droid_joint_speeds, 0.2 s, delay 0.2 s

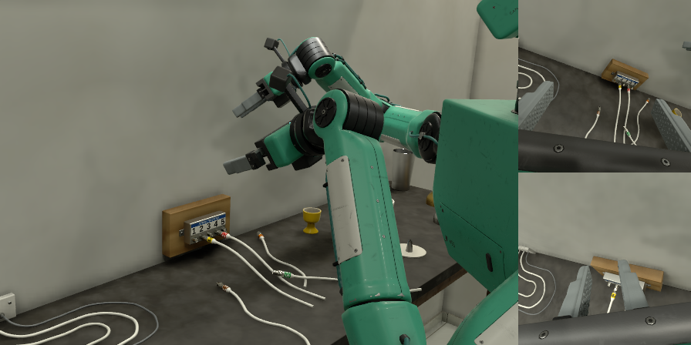R joints 7 84 26 133 66 -87 -116, 490 -468 361, 76 -19 -62, -38 -91 -18, 30. L joints 62 26 -36 127 -115 74 40, 515 -10 379, 44 -81 -39, -76 -57 31, 110. Torso joints 586. Camera 660 935 605, -15 -95 -26, -99 14 4

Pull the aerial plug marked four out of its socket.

[-0.92, 0.99, 0.06, -0.09, 0.26, 0.49, 1.11, 0.73, 0.00, -0.01, -0.01, -0.01, -0.01, 0.00, 0.00, 0.00, 0.000]
